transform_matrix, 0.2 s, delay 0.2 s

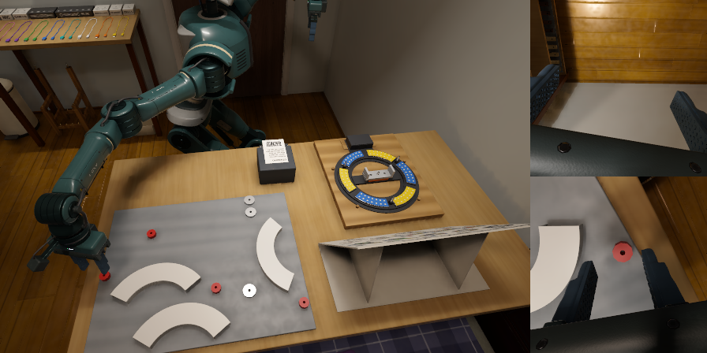R -153 -805 86, -1 -14 -99, -99 10 -1, 45. L 389 150 265, 0 0 -100, 0 100 0, 110. Base. Camera 277 -1088 792, -3 65 -76, 100 6 1
right matrix: -0.102 -0.995 -0.009 -0.153 -0.984 0.102 -0.143 -0.805 0.143 -0.006 -0.990 0.086; gripper: 0.045
left matrix: -1.000 -0.001 0.001 0.389 -0.001 1.000 0.000 0.150 -0.001 0.000 -1.000 0.265; gripper: 0.110
base: 0.000 0.000 0.000

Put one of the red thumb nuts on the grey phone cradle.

right matrix: -0.099 -0.995 -0.013 -0.156 -0.984 0.100 -0.144 -0.807 0.145 -0.002 -0.989 0.082
left matrix: -1.000 -0.001 0.001 0.389 -0.001 1.000 0.000 0.150 -0.001 0.000 -1.000 0.266
